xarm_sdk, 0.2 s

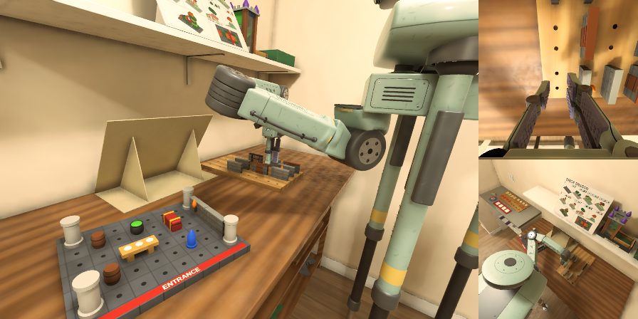R 502 -161 113, 0 0 -100, -19 -98 0, 27. Base. Camera 254 662 355, 41 -87 -28, -90 -44 6
arm.set_servo_cartesian([502.0, -161.5, 113.1, -179.8, -0.1, -11.0])
arm.set_gripper_position(190)
base.move(0.0, 0.0, 0.0)

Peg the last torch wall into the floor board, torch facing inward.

arm.set_servo_cartesian([501.4, -200.6, 109.1, -180.0, -0.3, -10.6])
base.move(0.0, -0.2, 0.0)
